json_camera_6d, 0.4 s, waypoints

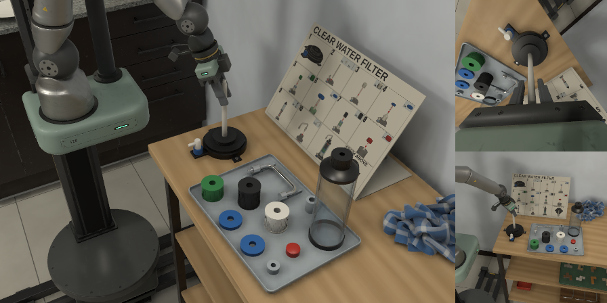R -7 -142 1303, 34 76 56, 21 -64 74, 27. Base. Camera 906, 0 -76 -65
{"arm": {"position": [-0.007, -0.142, 1.303], "rotation": [-0.917, 0.138, 0.373, 0.206, -0.639, 0.741], "gripper": 0.027}, "base": [0.000, 0.000, 0.000]}

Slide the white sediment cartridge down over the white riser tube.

{"arm": {"position": [0.053, -0.128, 1.268], "rotation": [-0.908, 0.157, 0.388, 0.206, -0.640, 0.740], "gripper": 0.040}, "base": [0.000, 0.000, 0.000]}
